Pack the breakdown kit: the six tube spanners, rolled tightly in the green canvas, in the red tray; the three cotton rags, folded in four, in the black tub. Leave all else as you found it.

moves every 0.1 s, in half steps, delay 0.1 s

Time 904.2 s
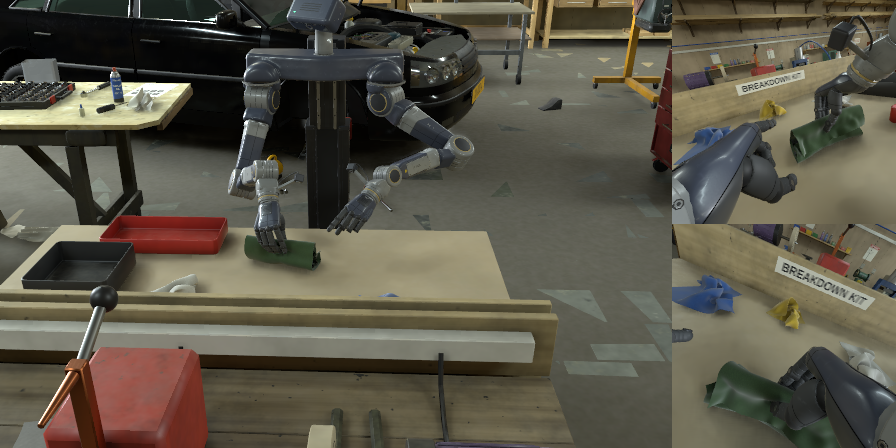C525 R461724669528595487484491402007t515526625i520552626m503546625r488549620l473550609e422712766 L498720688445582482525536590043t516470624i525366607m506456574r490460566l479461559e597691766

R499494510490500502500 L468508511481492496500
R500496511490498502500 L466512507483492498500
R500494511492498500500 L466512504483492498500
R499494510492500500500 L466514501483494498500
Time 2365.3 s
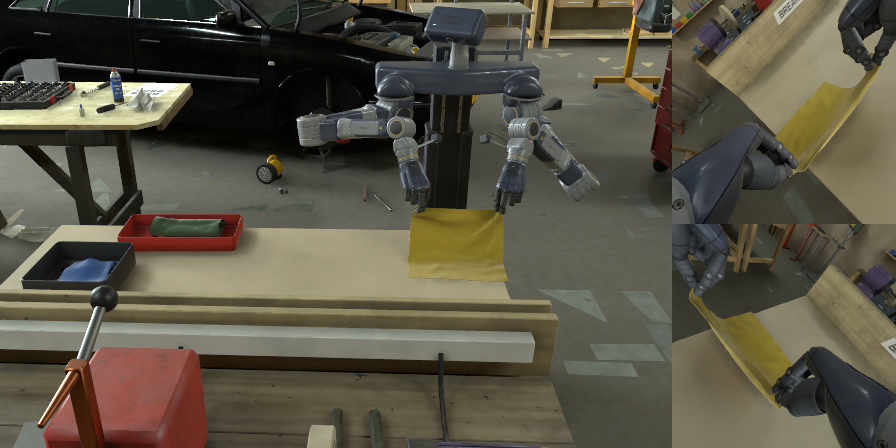C525 R561703690504599513528511405000t513541625i523548625m504551626r490543556l478542551e482660746 L619703687498599513539489591000t514455624i527452625m506449626r490458556l478458551e690697724

R501518537 L501518537504500498500e522494512
R501516537504500501500 L503518538e516500512
R504518537 L503518538503502497500e509508514
R504518537504498501500 L503518535504502498500e513502512
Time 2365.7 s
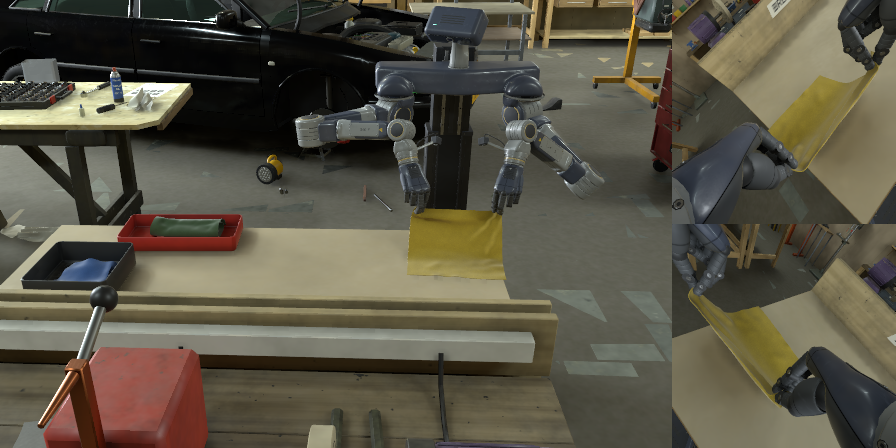C525 R561707698503599515528514405000t513541625i523548625m504551626r490543556l478542551e481661748 L620707695499599515539487591000t514455624i527452625m506449626r490458556l478458551e693698727

R503516535 L503516535504500498500e520490511
R503516535503500503500 L504516534e515496511
R503514532 L503514532503500500500e506506511
R502512524503500500500 L501510525503500500500
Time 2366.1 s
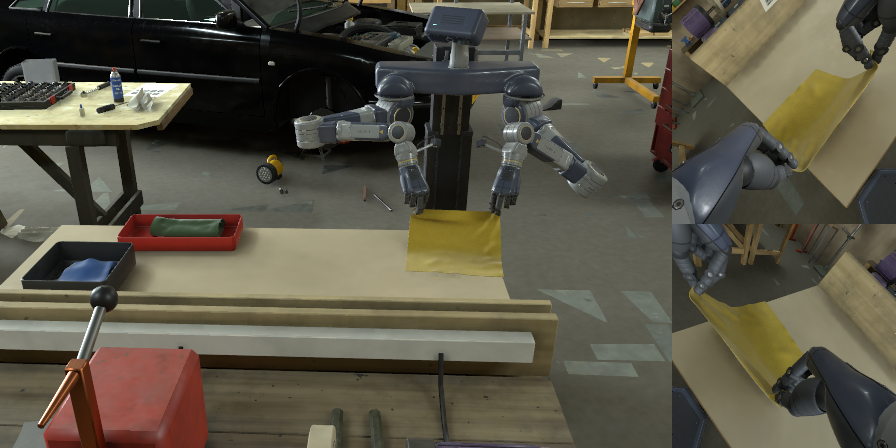C525 R562711706502598517528516405000t513541625i523548625m504551626r490543556l478542551e480663750 L620711702500598517539484591000t514455624i527452625m506449626r490458556l478458551e697697730

R501508517503500500500 L501506517501500499500
L500504508
hold
hold
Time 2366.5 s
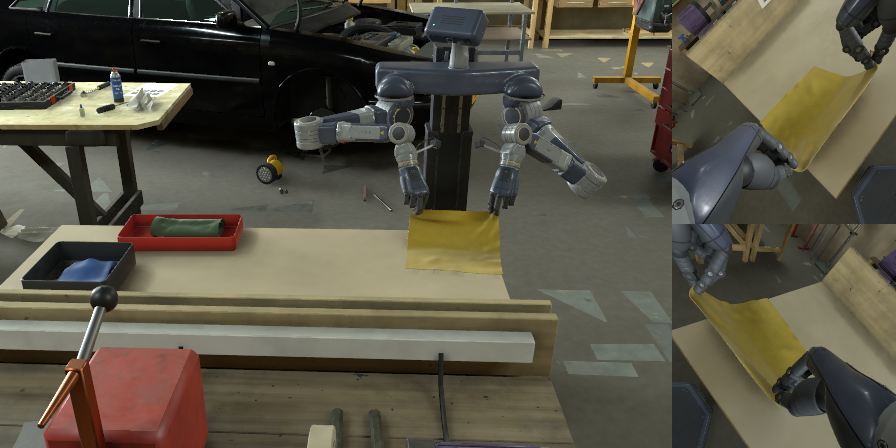C525 R562712709502598519528517406000t513541625i523548625m504551626r490543556l478542551e479663751 L620712705500598518539483591000t514455624i527452625m506449626r490458556l478458551e697698730

hold
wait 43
R503498503 L503500506
L506500511
R506498503 L508500515499500501500e512498511
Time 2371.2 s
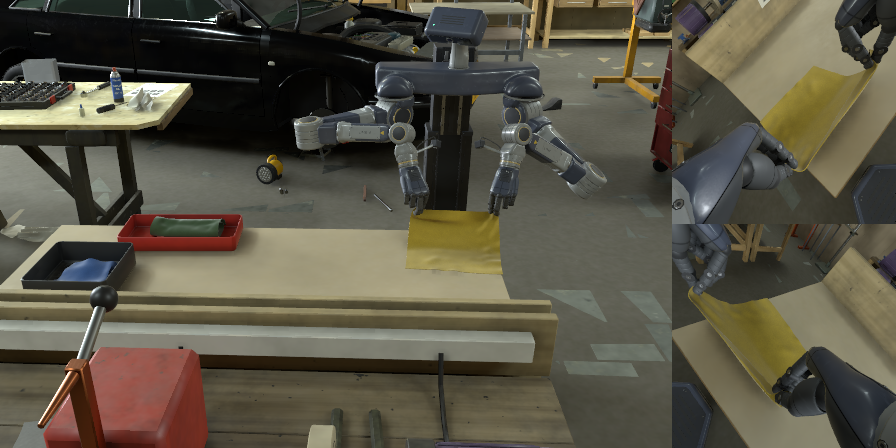C525 R562712709502598519528517406000t513541625i523548625m504551626r490543556l478542551e480663751 L621712706500598518539483590000t514455624i527452625m506449626r490458556l478458551e697699731

R507500504 L508500515e517490511
R507500504 L509500517497500500500e519488509
R507498504 L508500518e519490509
R507498504 L506500517e512496508
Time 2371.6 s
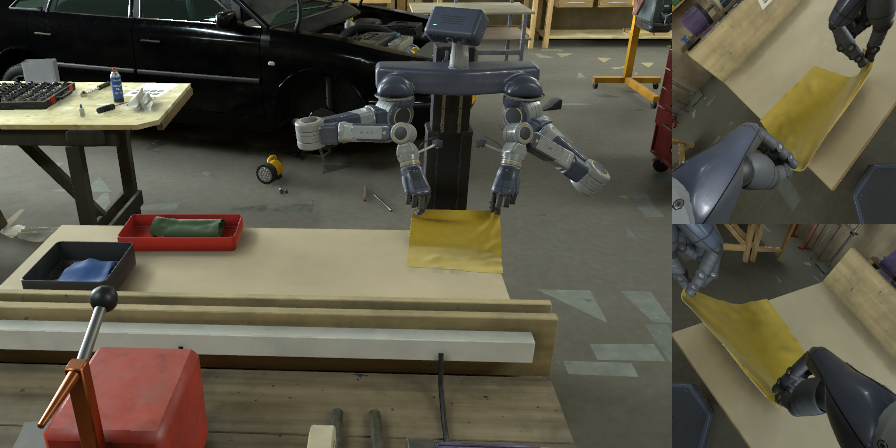C525 R564712709502598519528517406000t513541625i523548625m504551626r490543556l478542551e480663749 L622713709500599517539485591000t514455624i527452625m506449626r490458556l478458551e701697733

R506498503 L506500514499500501500e509502511
R506498503 L506500511e506504511
L505500510
hold
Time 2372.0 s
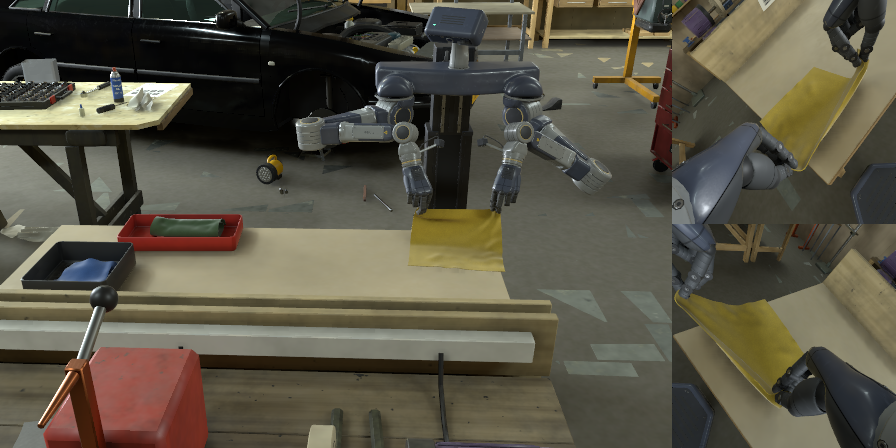C525 R565712709502598519528517406000t513541625i523548625m504551626r490543556l478542551e481663748 L623713711499599516539486591000t514455624i527452625m506449626r490458556l478458551e702697735

hold
hold
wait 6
R500498497 L500496492501502499500
R498494493503502500500 L499492480
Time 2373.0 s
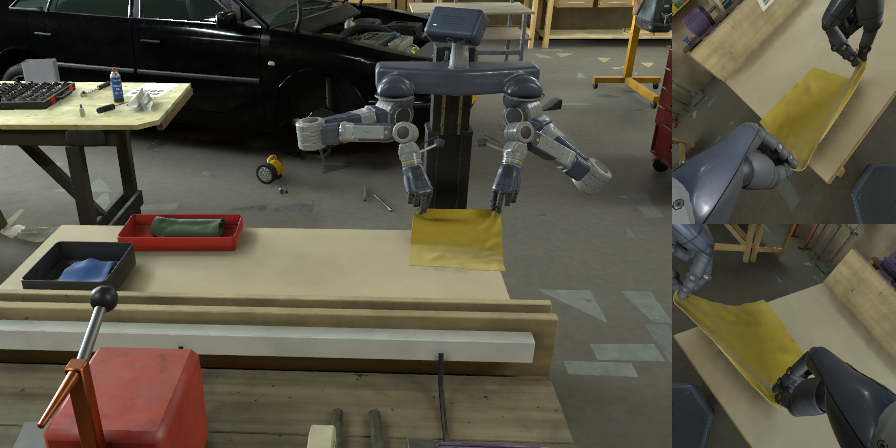C525 R565712709502598519528517406000t513541625i523548625m504551626r490543556l478542551e481663748 L623713711499599517539485591000t514455624i527452625m506449626r490458556l478458551e702697735

R498490490504504498500 L496488472506502500500
R498488487504504498500 L496484466507502501500
R498490485504502498500e505488491 L497484465506504500500
R498490485504502498500 L497486465506504500500
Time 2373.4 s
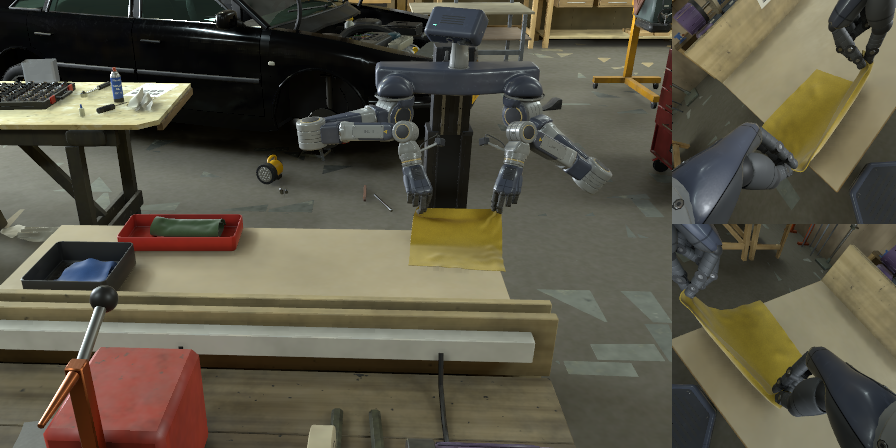C525 R564710706503598522526520406000t513541625i523548625m504551626r490543556l478542551e482661746 L623710703500598521541481589000t514455624i527452625m506449626r490458556l478458551e700694730

R498490485504504498500 L496488463508502500500
R498490482507504498500 L494488462508502500500
R496494478508502500500 L494492462508502500500
R496496478508502500500 L496494461510500498500e489478476
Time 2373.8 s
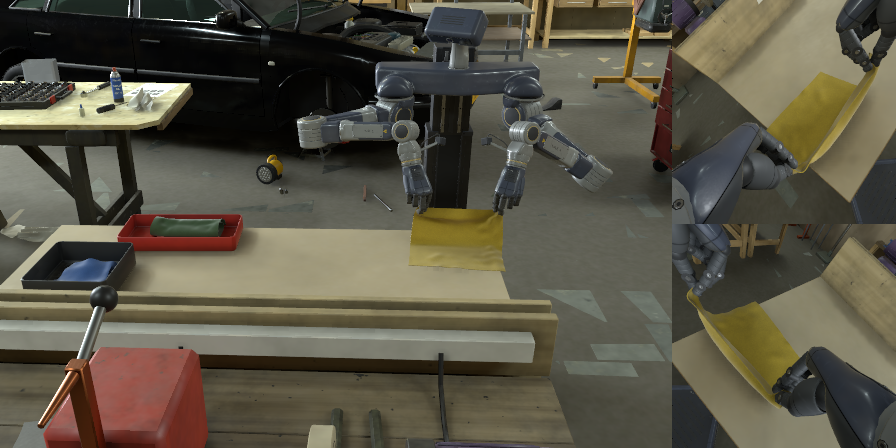C525 R564708701505596527524525406000t513541625i523548625m504551626r490543556l478542551e483660744 L621708695501596527543475587000t514455624i527452625m506449626r490458556l478458551e697690724

R496498475510502498500 L497496462510500498500
R496500472511502500500 L496498461507500498500
R497504470511504500500 L494504462508500500500
R496508469508504500500 L496508461510500498500
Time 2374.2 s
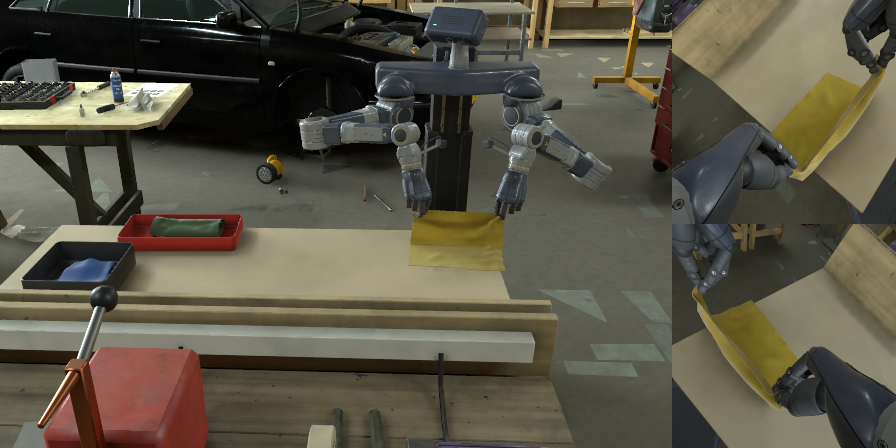C525 R563708695506594535522532408000t513541625i523548625m504551626r490543556l478542551e485661740 L620707686502594535542468585000t514455624i527452625m506449626r490458556l478458551e694686720

R494512468508502500500 L496510463510500498500
R494512468510502498500 L494512465508500500500
R496514469510504498500e516504480 L497516465508500500500
R494518468508504500500e518504478 L497518465510500498500
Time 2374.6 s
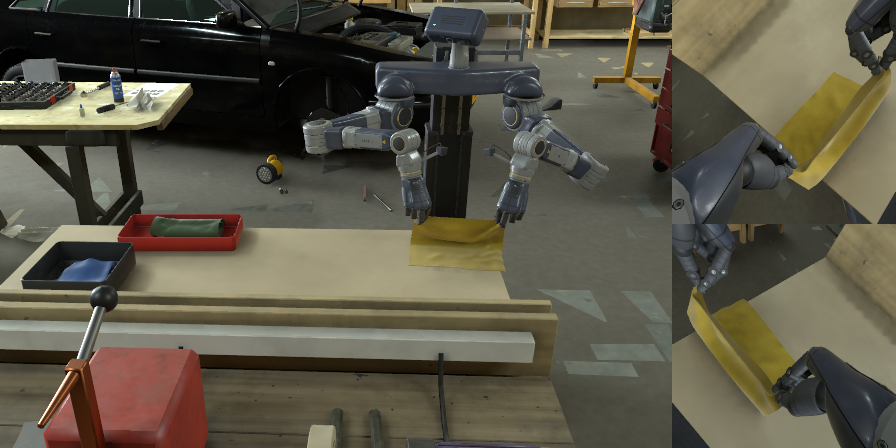C525 R562711688508591541520539410000t513541625i523548625m504551626r490543556l478542551e488662736 L619710678503591542542461582000t514455624i527452625m506449626r490458556l478458551e690685716

R496520469508502500500e516506480 L497522468510500498500
R495522470510502498500 L496524469508498500500
R496522472508502500500 L495524470507498498500
R496526475507502498500 L495526473507498498500
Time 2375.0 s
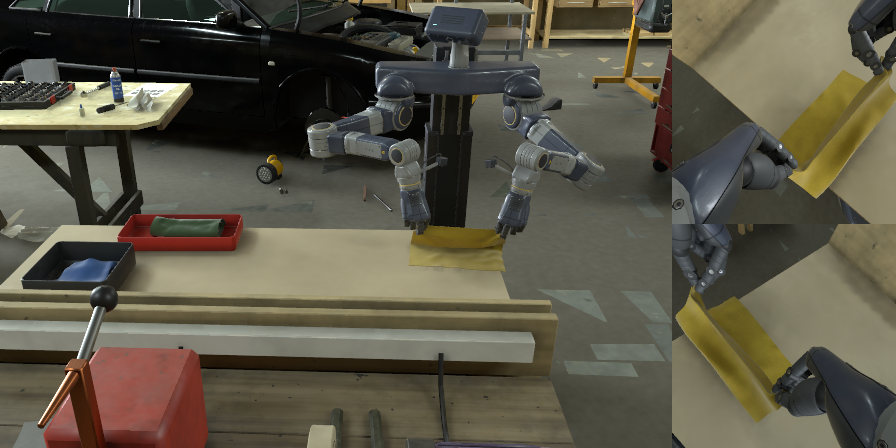C525 R561716681509587548519546413000t513541625i523548625m504551626r490543556l478542551e492664732 L618716671504587549541454579000t514455624i527452625m506449626r490458556l478458551e685684713

R496528475507502498500 L496526475507500498500
R496528475507502501500 L498528476507500498500i493511495
R496530478508502500500 L498530476507498498500
R498530479508502500500 L498532476507498498500i494512495
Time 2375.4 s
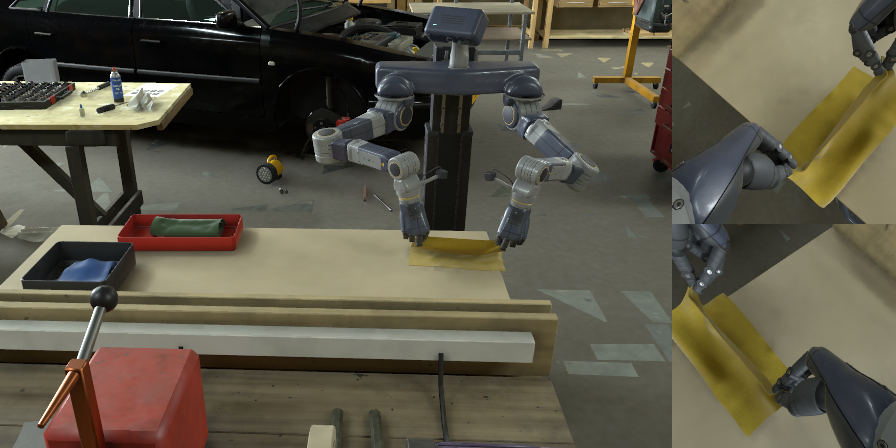C525 R560723675511584553518551416000t513541625i523548625m504551626r490543556l478542551e496667728 L617722665505584554540449576000t513454624i523451625m506448627r490458556l478458551e680684711

R498526482506502500500 L496530480506498500500i496514494
R497524486 L496526483504498501500
R498518490501500499500 L500520489e490496493
R500512494501500499500e508500491 L500514494500498500500
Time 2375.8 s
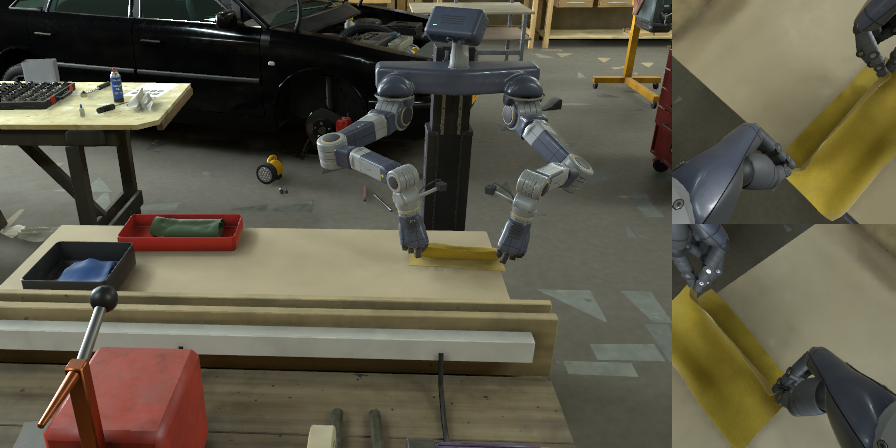C525 R559728672511582556518554418000t513541625i523548625m504551626r490543556l478542551e498670726 L616728661504582558539446574000t513454624i522451625m506448627r490458556l478458551e676684709

L501506499500498500500
hold
L500498503
hold
hold
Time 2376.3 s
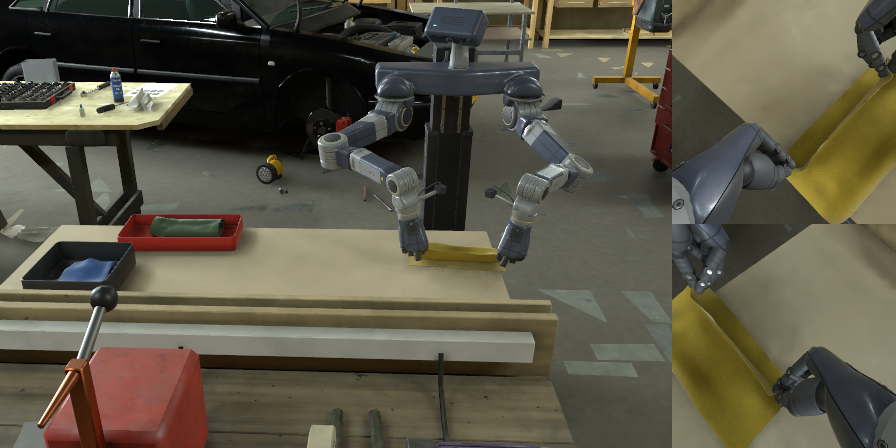C525 R559729671512582556518554418000t513541625i523548625m504551626r490543556l478542551e499670726 L616729660504582558539446574000t513454624i522451625m506448627r490458556l478458551e676684709

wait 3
R500502500503502500500 L501500501501500499500
R500504500506504500500 L501504499504498498500
R499506499507506501500 L503506497507496498500
R497508497509508502500 L503508497507494498500
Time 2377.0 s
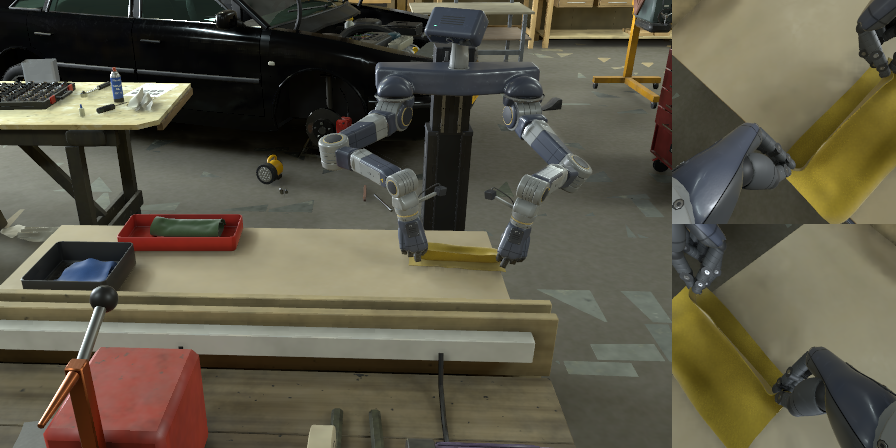C525 R559730671513580559516557419000t513541625i523548625m504551626r490543556l478542551e500670725 L617730660504580560537443573000t513454624i522451625m506448627r490458556l478458551e674683708

R497508497509508502500 L501508496506494497500
R499508499507506501500 L501508496507496495500
R499508499507506501500 L504506496507496495500
R499506499507506501500 L503506497506496497500
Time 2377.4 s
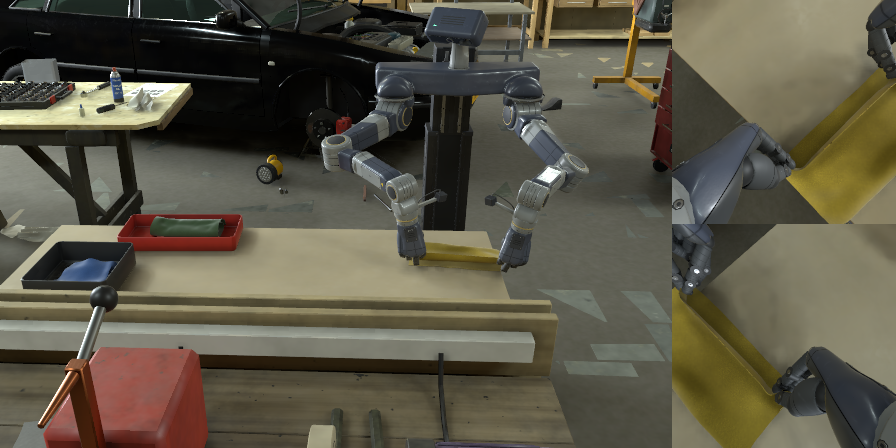C525 R559732670516576563510562423000t514541625i523548625m504551626r490543556l478542551e502671723 L617732659503576565532438571000t513454624i522451625m506448627r490458556l478458551e671682707

R500504500507506501500 L503504497504496498500
R500502500 L503502500
L501500501501498499500
R499500501500500500500
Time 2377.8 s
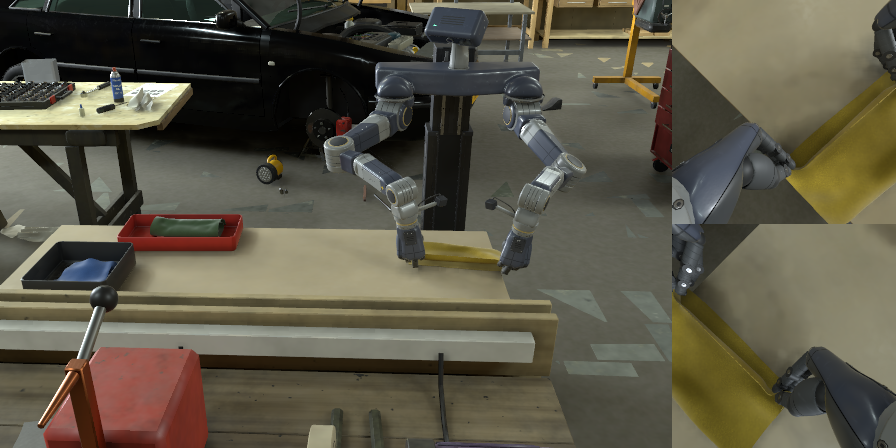C525 R558733670517574565509564424000t514541625i523548625m504551626r490543556l478542551e503671722 L617732658503575567531436570000t513454624i522451625m506448627r490458556l478458551e669682706

L500500503500500500500
hold
R501498501
hold
Rt504526489i497488495m501488493 Lt505477489i497513494
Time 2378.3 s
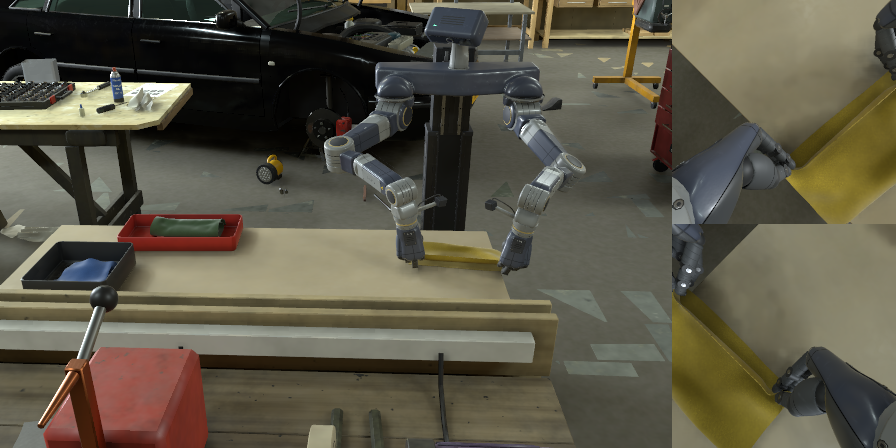C525 R558733670517574565509565424000t514541625i523548625m504551626r490543556l478542551e503671722 L617733658503574567531436570000t513454624i522451625m506448627r490458556l478458551e669682706

R500496506t503516493i499495497m501494495r500499502l500499501 L502496504t504488494i499506497m499507494r500501502l500501501
Rt502500498i500509501m502505498r500497505l501499504 L503494506t503505499i502494500m500496498r500501503l501502505
R499494507t501491500i499513501m502510500r500498506l501498508 L505494507t503514501i502488500m500490499r500501506
R500494508t501490500i500515501m502510500r500499505l501498506 L503496508t503515502i502485501m501490500r500501505l501501506
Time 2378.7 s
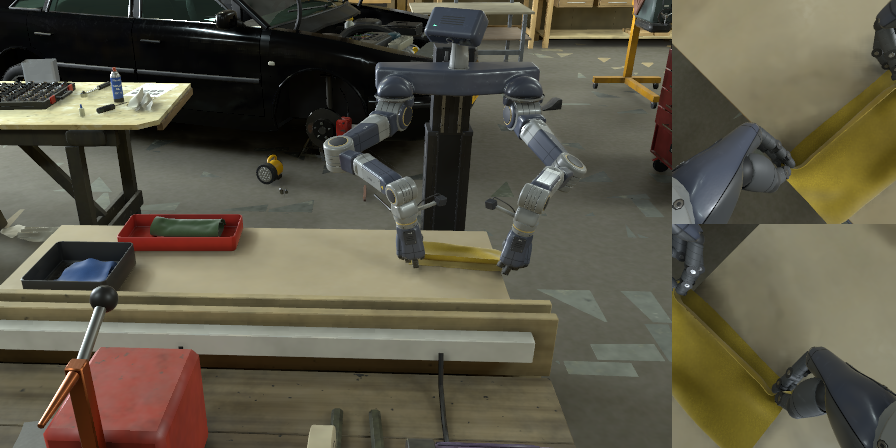C525 R558732670517574565509565424001t515539624i524553627m506556624r490541560l479540555e503671723 L618732659503574567531436570000t514459623i523445625m506443625r490459560l479460555e670682706

R502494507t501490501i500513500m501507501l500499504 L502496507t501512501i501490500m500493500
R500496506t500496500i500505499r500500502 L503496506t500504501i500498500m500498500r500500502l500500502
Rr500500502l500500501 L502496504r500500502l500500502
R500498503t500501500r500500502 Lt500499500m500501500r500500502
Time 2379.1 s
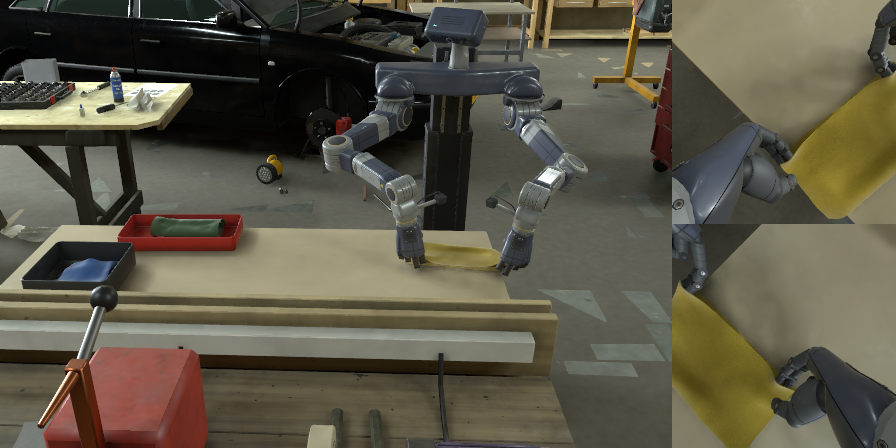C525 R558731671517574565509564424017t515531624i524563625m507563625r490541564l478539559e502671723 L618731660503574567531436570017t515470625i523437626m506437625r490459564l479461559e671682707

Ri500499500m500499500r500500502 Lr500500502l500500501
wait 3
R500498497 L501498499
R498498493 L501498493
R498498487 L501498487
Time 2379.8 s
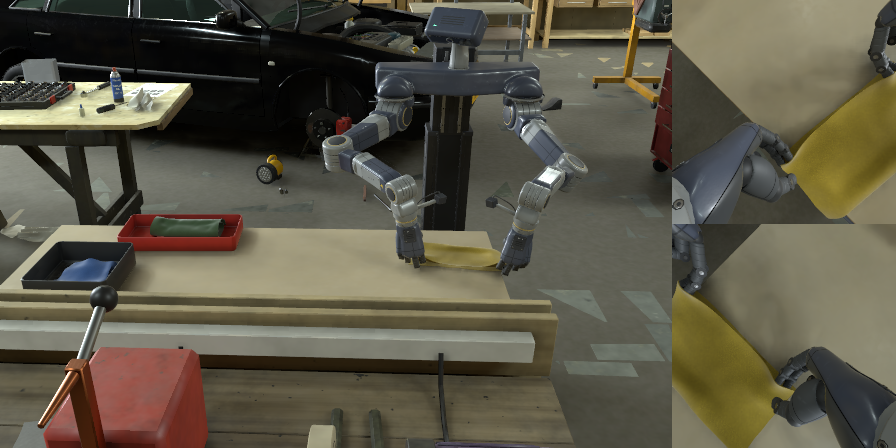C525 R558731670517574565509565424016t515531624i524562625m507562625r490541566l478539559e503671722 L618731659503574567531436570016t515469625i523437626m506438625r490459566l479461560e670682706

R498498485 L499498486
R499498483 L501498484
R498496485 L502496486
R498492487 L505492488
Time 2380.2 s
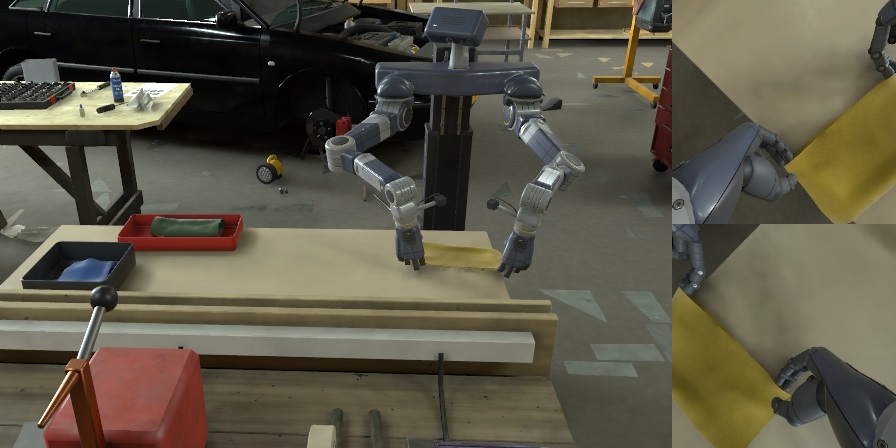C525 R558731667517574565509565424016t515531624i524562625m507562625r490541566l478539559e505670720 L618731655503574567531436570016t515469625i523437626m506438625r490459566l479461560e667680705

R500488489 L507488490
R500484492 L508486494
R498482496 L508484497
R499484499 L508484497
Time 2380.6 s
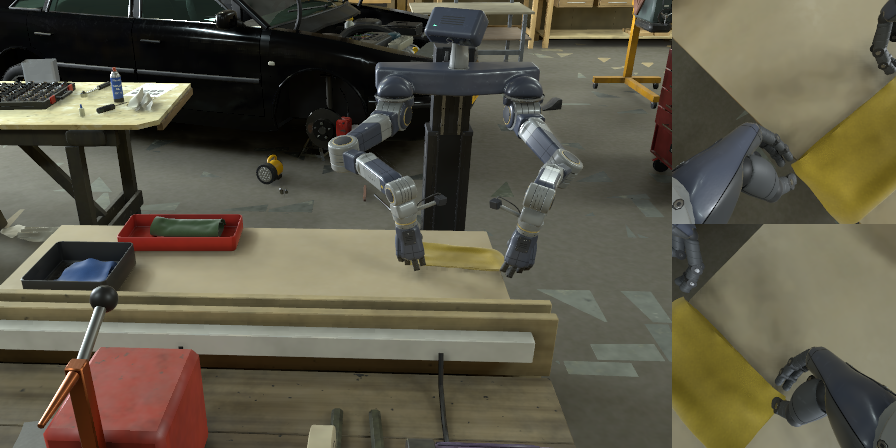C525 R557729664517574565509565424016t515531624i524562625m507562625r490541566l478539559e506669719 L619729653503574567531436570016t515469625i523437626m506438625r490459566l479461560e666677704

R500486500 L508484497
R500490500 L506488500
R500492500 L504492501
hold
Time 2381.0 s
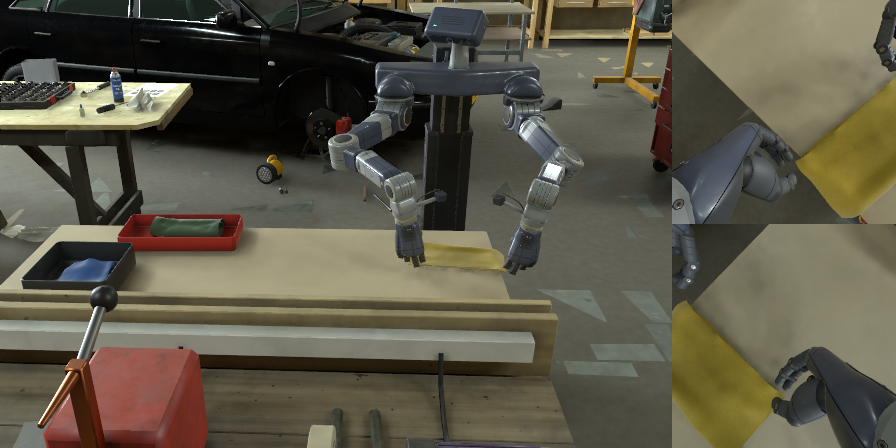C525 R557726663517574565508565424016t515531624i524562625m507562625r490541566l478539559e507668719 L621726652503574567531436570016t515469625i523437626m506438625r490459566l479461560e666676704

hold
hold
R510494501499494501500t500492500i500508500m500509500e512488490 L506496508493504502500t500505500i500495500m500495500
R518490501497486503500t500490500i500510500m500510500 L511492515485508505500
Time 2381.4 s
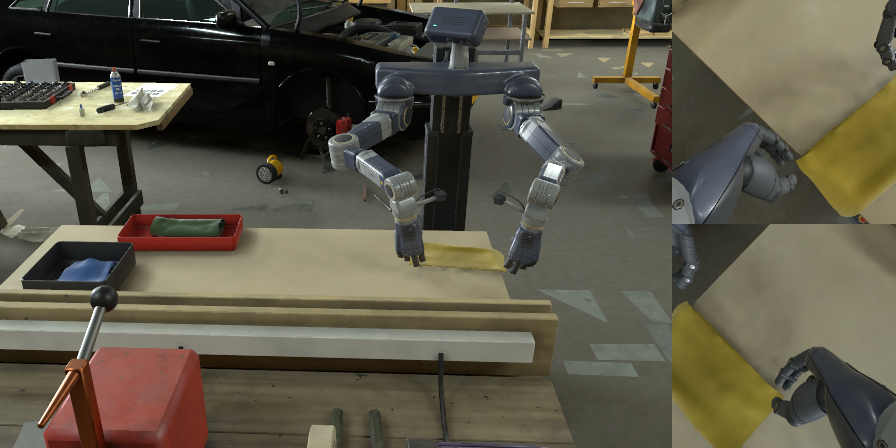C525 R557726663516574565510564424019t515530624i524564625m507564625r490541566l478539559e507667718 L621726652503576565532437571018t515470625i523436626m506437625r490459566l479461560e668677704

R527484500496480504500 L515490522478510507500
R530484500497478506500 L517490526475514507500
R533482500497476506500 L515488528473514508500e559522530
R533482500496476504500 L514488526473514508500
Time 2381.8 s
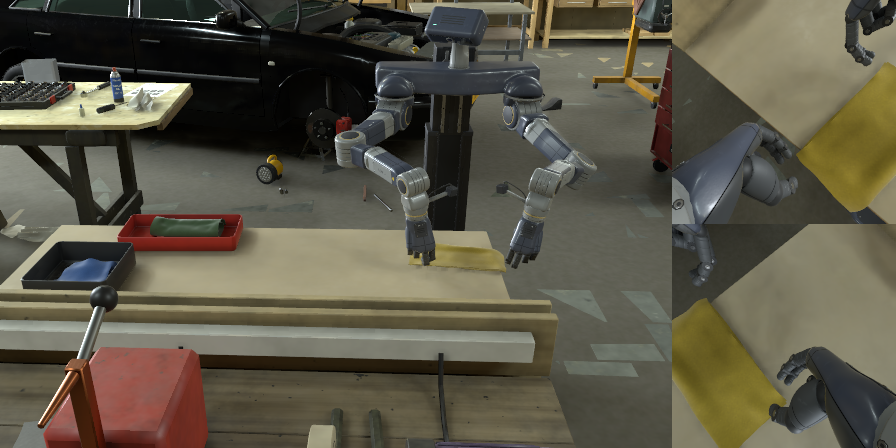C525 R563722663502576565520563425035t515522624i524572625m507572625r490541566l478539559e513664715 L624724656504587550542453578026t515474625i523433626m506433625r490459566l479461560e682682711

R533482500496476504500 L515490528473514508500
R530484500496476504500 L515490528473514508500
R533484500495474506500 L515492528473514508500
R533486500496474507500 L514494529473516508500
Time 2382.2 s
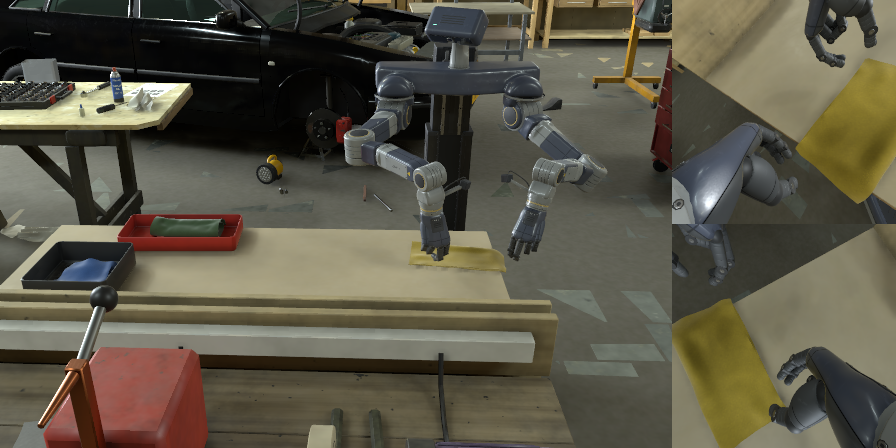C525 R569719662487578561531562428035t515522624i524572625m507572625r490541566l478539559e519661711 L627722661503595530552473581026t515474625i523433626m506433625r490459566l479461560e692689720

R533488500497476506500 L512496528473516508500
R531490502496476504500 L512496528473514508500
R534490501494474503500 L511498526478516512500e528532553
R535490503496472502500 L508500527481518515500
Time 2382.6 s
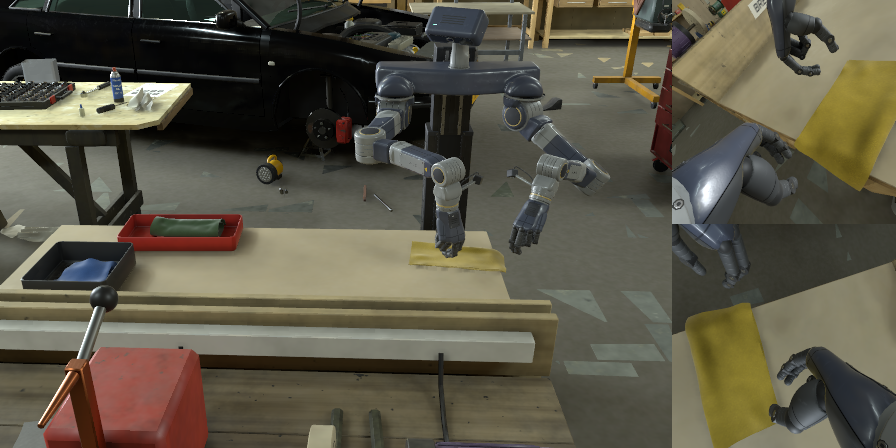C525 R576717662473579555543561433035t515522624i524572625m507572625r490541566l478539559e527660709 L630722666498599511563493577026t515474625i523433626m506433625r490459566l479461560e699696732

R538492503496472502500e536488490 L508502524484518518500
R538494503496470502500 L508502524484518520500
R540496501496470502500 L508504524484518520500
R540498501497472500500 L508504524482520519500
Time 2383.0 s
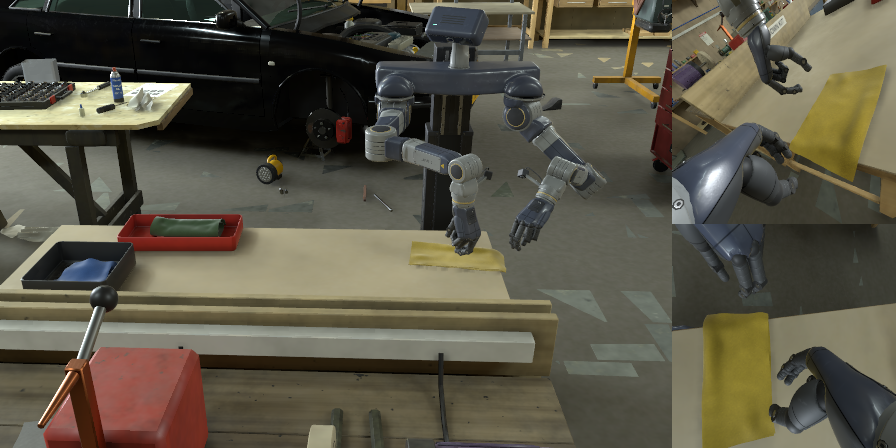C525 R585716661460580546556560443035t515522624i524572625m507572625r490541566l478539559e535658707 L631723670485599499573512567026t515474625i523433626m506433625r490459566l479461560e701705745

R538500503497472500500 L505506524484520518500
R537500501496470502500 L505508524485520519500
R537500501494470500500 L504508522484520520500
R538498503494470500500 L504508522484518520500
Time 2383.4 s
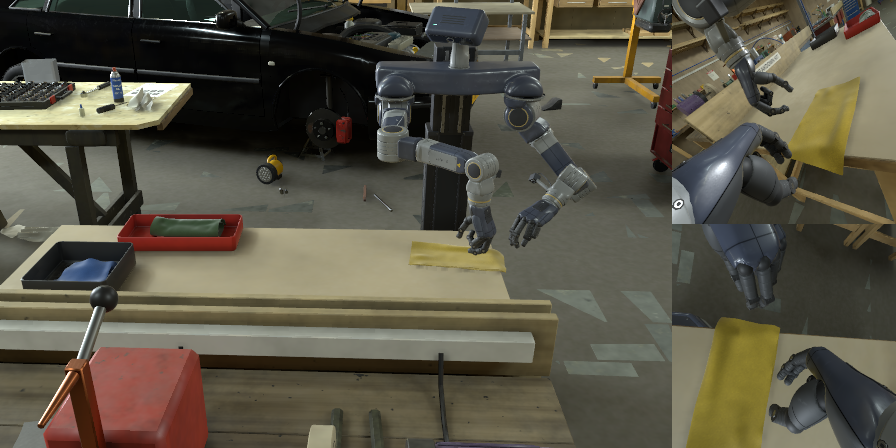C525 R594716660450581532568559457035t515522624i524572625m507572625r490541566l478539559e543658706 L632724675467594489579534551026t515474625i523433626m506433625r490459566l479461560e698713757

R537500504496470502500 L504510522484518518500
R534500504496470502500 L504510520484520518500
R531500504497472500500e534492499 L502510518484520520500
R531500504497472500500 L501512517484520520500
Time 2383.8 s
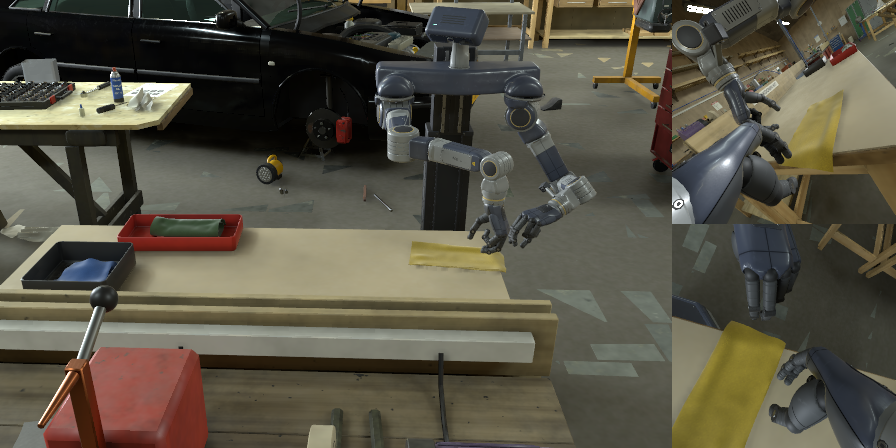C525 R601716660444581520575559470035t515522624i524572625m507572625r490541566l478539559e550657705 L633726679454587484579549537026t515474625i523433626m506433625r490459566l479461560e693719765

R533500503496472502500 L498516520485520519500
R534502504496476502500 L497520521489520520500
R531502504497480500500 L491526519492520523500e487508502
R528504505497480500500 L485532516492520523500
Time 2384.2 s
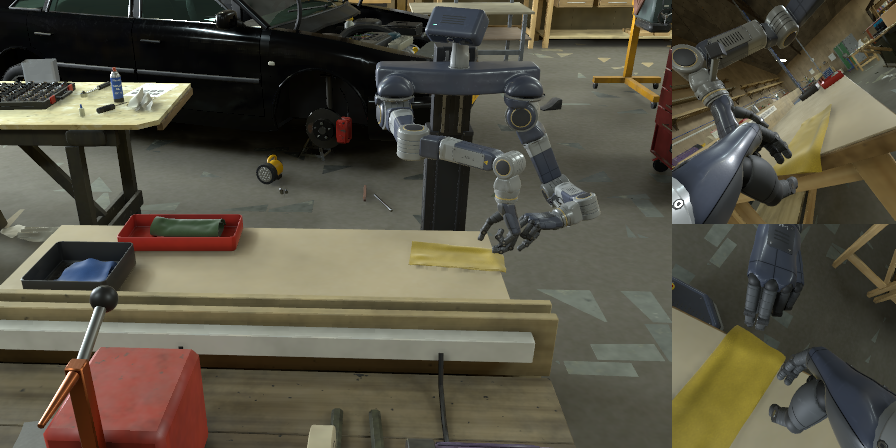C525 R608717660441580507579559483035t515522624i524572625m507572625r490541566l478539559e557657706 L631730682438577484574564520026t515474625i523433626m506433625r490459566l479461560e688722767

R523504505497482503500 L482534513494518521500
R519504506497484503500 L483530512495516520500
R513502504497488500500 L488522508496512516500
R510502504499492499500 L490514505499508510500
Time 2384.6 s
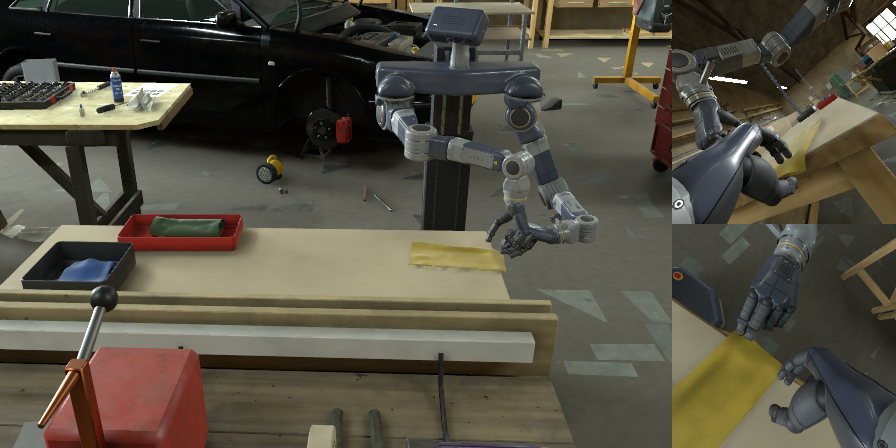C525 R613718660439580498579560491035t515522624i524572625m507572625r490541566l478539559e561658706 L628736685425566489565575509026t515474625i523433626m506433625r490459566l479461560e685724765

L493508505
L497502503500502500500
hold
hold
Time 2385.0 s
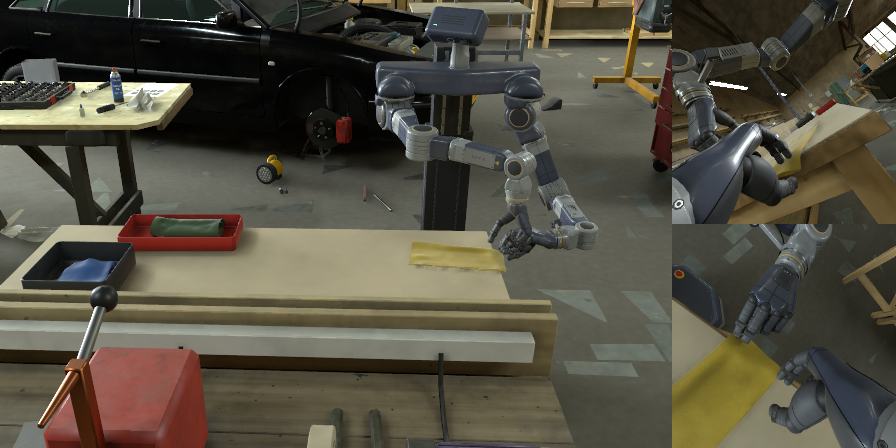C525 R614718660440580497580560492035t515522624i524572625m507572625r490541566l478539559e562658707 L627737685424564491564577508026t515474625i523433626m506433625r490459566l479461560e685723764

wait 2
R496498502
L496498502
hold
R497498503
hold
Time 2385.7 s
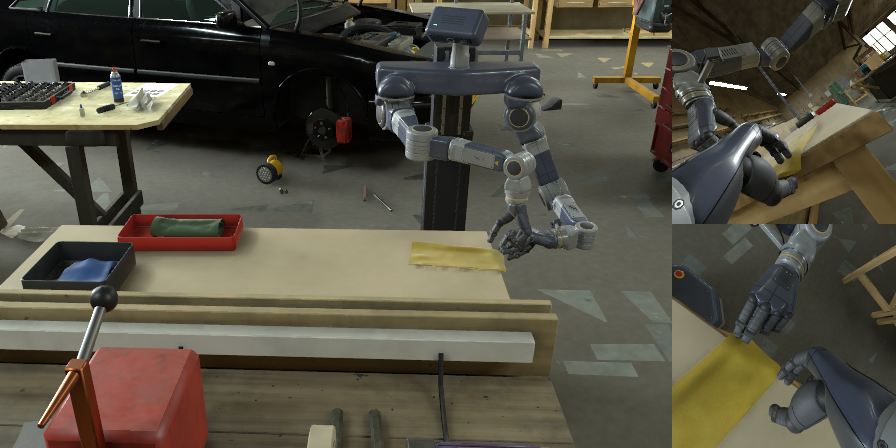C525 R613718660440580497580560492035t515522624i524572625m507572625r490541566l478539559e562658707 L627737685424564491564577508026t515474625i523433626m506433625r490459566l479461560e685723764

Lt500503500i500497500m500497500
L496500502t500507500i500493500m500492500
L493502502t500507500m500493500
L490504502
L487504502
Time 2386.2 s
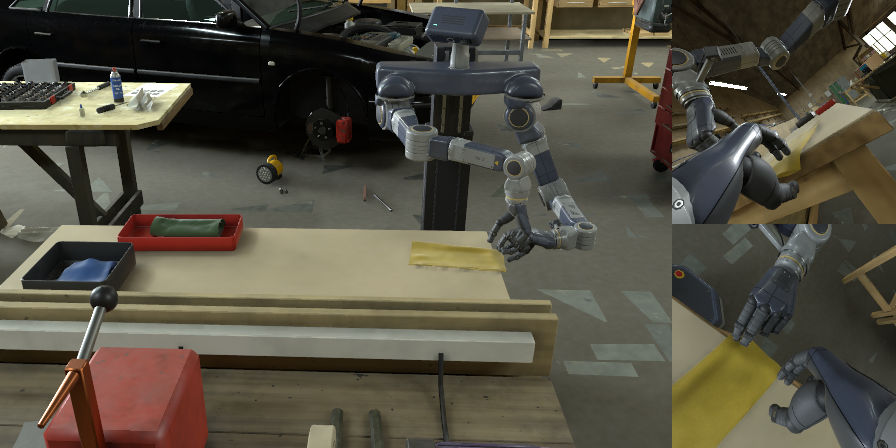C525 R613718660440580497580560492035t515522624i524572625m507572625r490541566l478539559e561658706 L626738685424564491564577508040t515481625i523426626m506425625r490459566l479461560e684724764

L486502503
L486502503
L485500502
L485500502
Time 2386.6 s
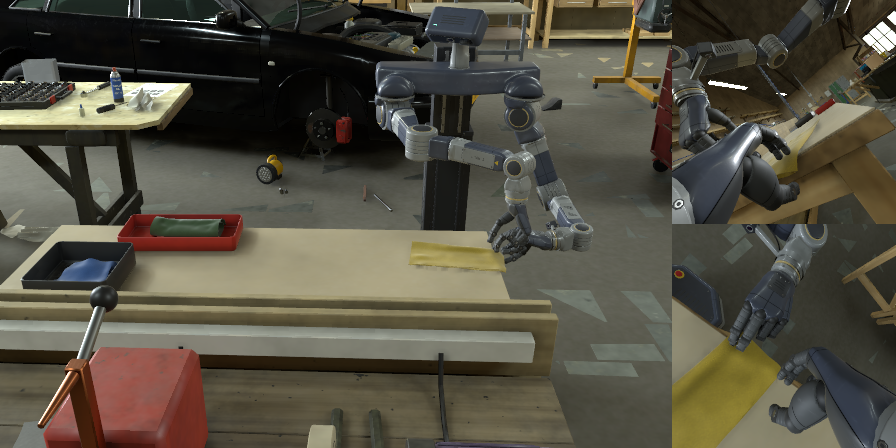C525 R613718660440580497580560492035t515522624i524572625m507572625r490541566l478539559e561658706 L623739685424564491564577508040t515481624i523426626m506425625r490459566l479461560e683724764

L486498503
L486498503
L486498503
L486498503
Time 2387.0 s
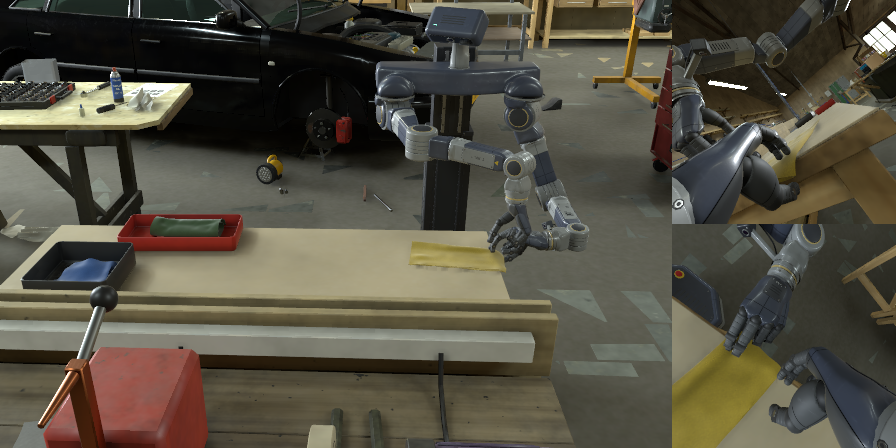C525 R613718660440580497580560492035t515522624i524572625m507572625r490541566l478539559e561658707 L620739685424564491564577508040t515481625i523426626m506425625r490459566l479461560e682725764

L487496502
L487492502e507496495
L492490503
L494488503
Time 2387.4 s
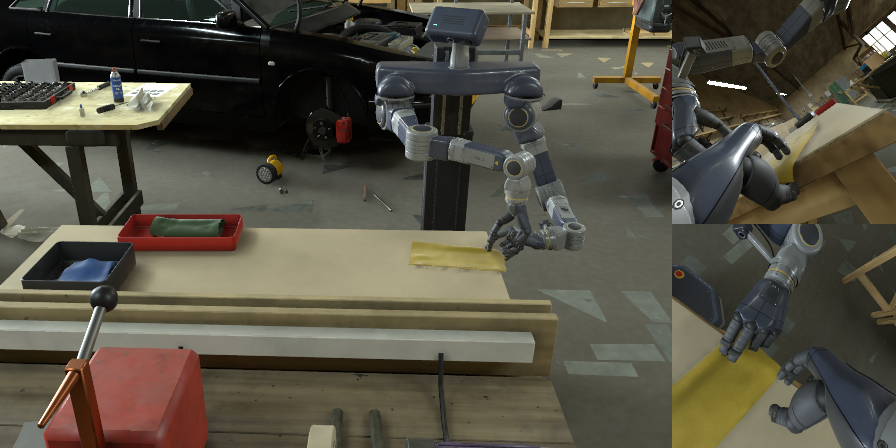C525 R613718660440580497580560492035t515522624i524572625m507572625r490541566l478539559e561658707 L618738685424564491564577507040t515481625i523426626m506425625r490459566l479461560e683724764

L496486502
L496484502
L497484503
L499486501
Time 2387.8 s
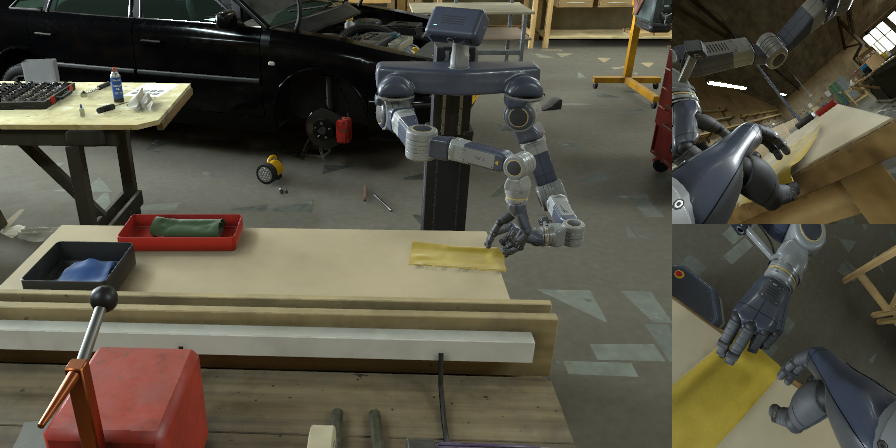C525 R613718660440580497580560492035t515522624i524572625m507572625r490541566l478539559e561658707 L618735685424564491564577508040t515481625i523426626m506425625r490459566l479461560e683724764

L499488501
L499488501
L499490501
L497492503
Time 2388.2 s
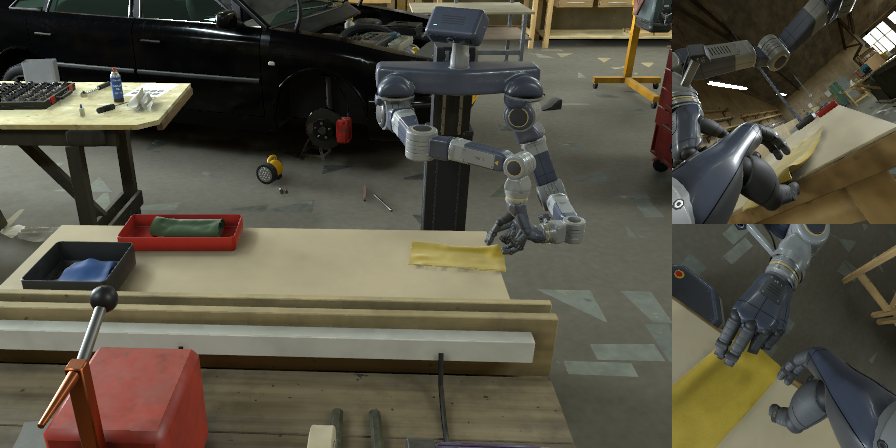C525 R613718660440580497580560492035t515522624i524572625m507572625r490541566l478539559e561658707 L618732685424564491564577508040t515481625i523426626m506425625r490459566l479461560e683724763

hold
hold
hold
L501500501t500493500i500506500m500505500
L503500503
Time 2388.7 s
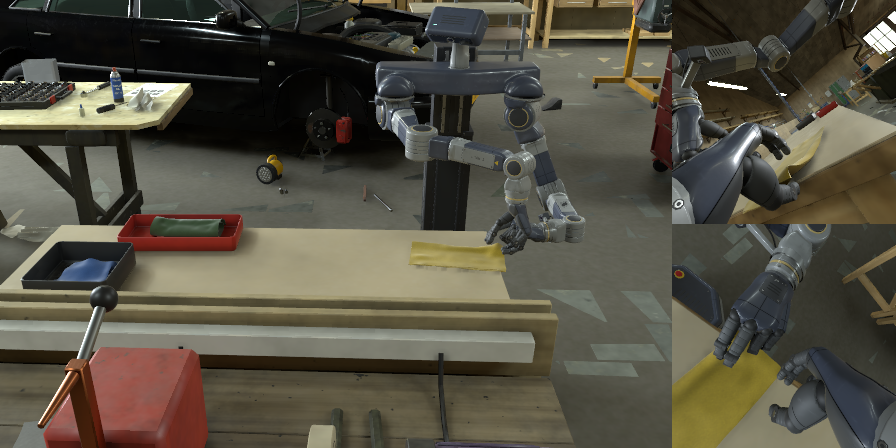C525 R613718660440580497580560492035t515522624i524572625m507572625r490541566l478539559e561658707 L618732685424564491564577508038t515480625i523427626m506426625r490459566l479461560e683724764

L503498503t500494500i500506500m500505500
Lt500495500i500506500m500505500
L501498501t500496500i500506500m500505500
L503498503t500495500i500506500m500505500
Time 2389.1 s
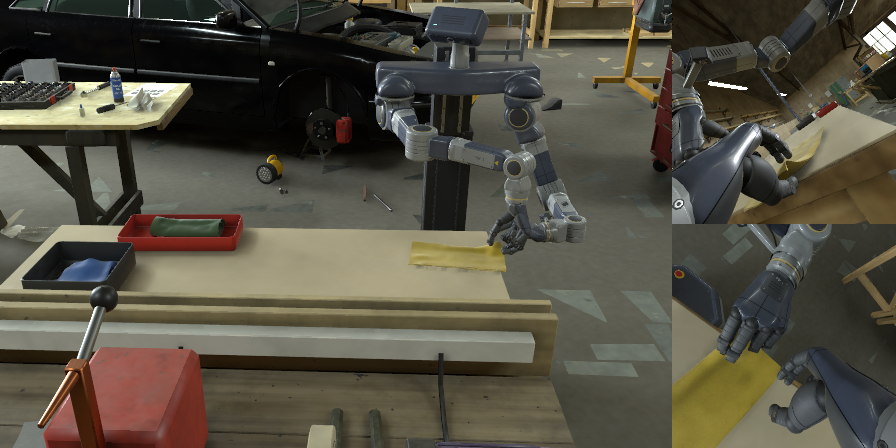C525 R613718660440580497580560492035t515522624i524572625m507572625r490541566l478539559e561658707 L618732685424564491564577508022t515472625i523435626m506433625r490459566l479461560e683724764

L503500503t500495500i500506500m500505500
L503502503t500495500i500506500m500505500
L503504503t500495500i500506500m500505500
L502504504t500495500i500506500m500505500
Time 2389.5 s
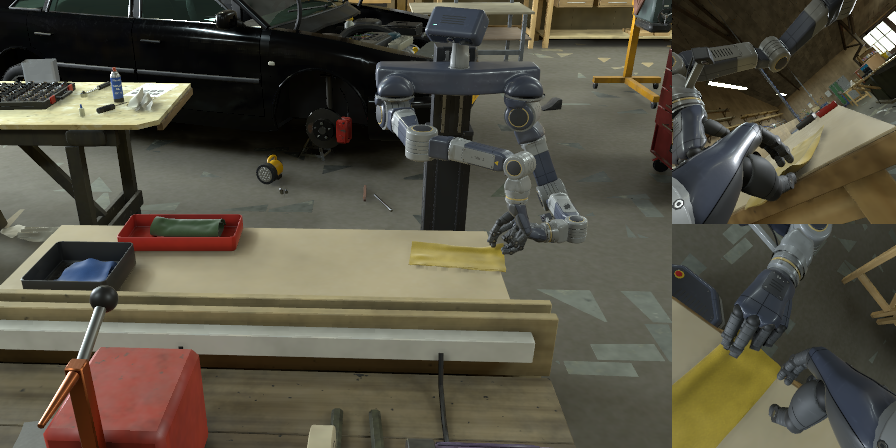C525 R613718660440580497580560492035t515522624i524572625m507572625r490541566l478539559e561658707 L619733685424564491564577508010t515466625i524443626m506440626r490459566l479461560e683724764

L500502503t500495500i500507500m500506500
L501502501t500495500i500507499m500506500
L503502503t500495500i500507498m500506500
L503504503t500494500m500506500
